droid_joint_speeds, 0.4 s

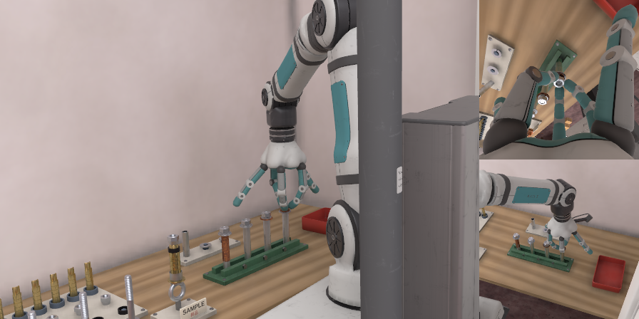R joints 35 5 114 0 61 169, 425 -256 938, 0 -1 -100, -91 41 0, 16, tips 0 -15 146, 105 -34 136, 10 12 146, -10 14 146, -108 -36 133. Torso joints 538. Camera -417 850 1337, 65 -73 -20, -76 -65 -5

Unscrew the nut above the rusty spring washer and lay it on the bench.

[0.00, 0.00, 0.00, 0.00, 0.00, -1.37, 0.99, 0.000, 0.000, -0.001, -0.008, 0.002, 0.006, 0.000, 0.000, 0.000, 0.000, 0.000, 0.000, 0.018, 0.008, 0.013, 0.000]
